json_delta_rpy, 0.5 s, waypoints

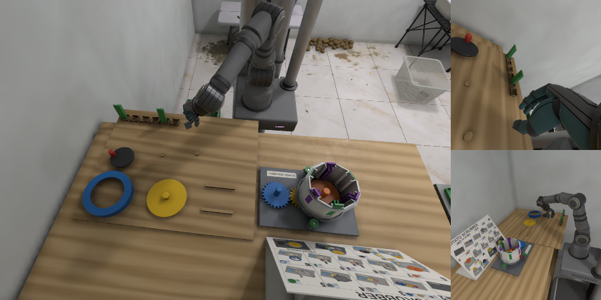R 333 -240 995, 0 1 -100, -74 -68 -1, 20, tips 12 23 105, 20 55 105, 6 55 105. Base. Camera 830 -87 1621, -53 -4 -85, -8 100 0

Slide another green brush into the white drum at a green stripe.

{"arm": {"position": {"x": -50.4, "y": -86.1, "z": -12.8}, "rotation": {"roll": -0.5, "pitch": 0.0, "yaw": -25.3}, "grip": 0.24, "thumb": {"thumb_x": 0.2, "thumb_y": 0.2, "thumb_z": -0.9}, "index": {"index_x": 0.0, "index_y": -0.7, "index_z": 0.0}, "middle": {"middle_x": 0.0, "middle_y": -0.7, "middle_z": -0.1}}}
